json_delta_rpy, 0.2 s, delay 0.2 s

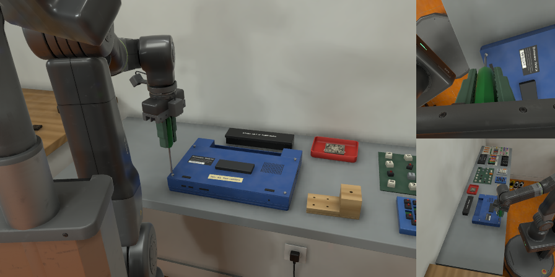R 386 -63 972, 0 0 -100, 85 -52 0, 24. Base. Camera -486 -192 1438, 88 3 -47, 0 -100 -5

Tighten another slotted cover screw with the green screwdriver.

{"arm": {"position": {"x": 1.3, "y": 0.1, "z": -1.8}, "rotation": {"roll": 0.0, "pitch": -0.2, "yaw": 25.5}, "grip": 0.00}}
